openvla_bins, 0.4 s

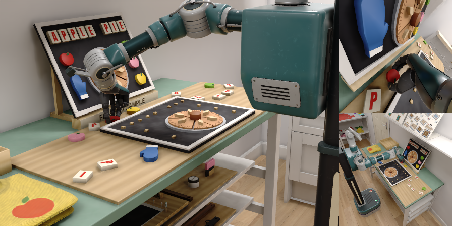R -185 12 1466, 3 94 33, 26 -33 91, 44, tips 15 16 124, 24 74 125, 6 75 126, -10 41 66, -21 40 59. Base. Camera 480, -2 -95 -30

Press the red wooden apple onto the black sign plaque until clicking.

128 127 127 128 128 128 70 129 140 125 127 124 127 128 122 126 128 128 126 128 128 127 128 128 128
